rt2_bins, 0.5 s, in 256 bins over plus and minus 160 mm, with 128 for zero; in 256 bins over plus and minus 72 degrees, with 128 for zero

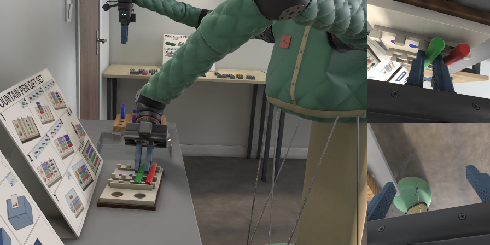R 551 -633 305, 0 0 -100, -34 -94 0, 110. L 750 186 40, 33 63 -71, -89 46 0, 14. Camera 1089 1123 422, -42 -87 -25, -91 42 5

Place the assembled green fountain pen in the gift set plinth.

0 128 128 128 128 128 128 0 128 128 131 128 128 128 189
